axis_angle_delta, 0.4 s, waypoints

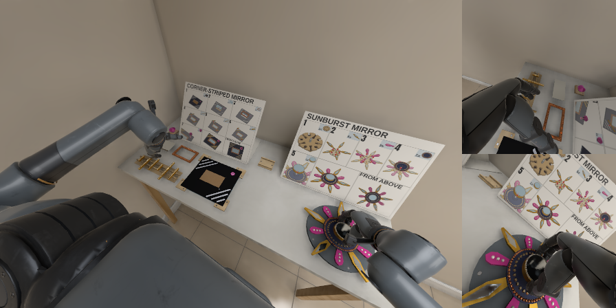R 463 -189 46, -2 1 -100, 98 18 -2, 51, tips 16 11 124, 26 79 125, 6 78 124, -13 42 56. L 373 509 165, 70 7 -71, 53 -72 45, 96, tips 17 13 122, 29 -106 123, 6 -107 125, -18 -107 121. Base. Camera 115 42 613, 57 36 -74, 54 -84 0

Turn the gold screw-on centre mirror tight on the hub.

right position: 0.1 0.2 -0.2; rotation: 0.00 0.00 -1.00 46.0; gripper: 3.6; thumb: 0.3 1.5 -0.1; index: -0.1 -0.6 0.0; middle: 0.0 -0.6 -0.1; ring: 0.0 0.0 0.1
left position: 0.1 0.1 0.0; thumb: 0.0 0.0 0.0; index: 0.0 0.0 0.0; middle: 0.0 0.0 0.0
base: 0.0 0.0 0.0
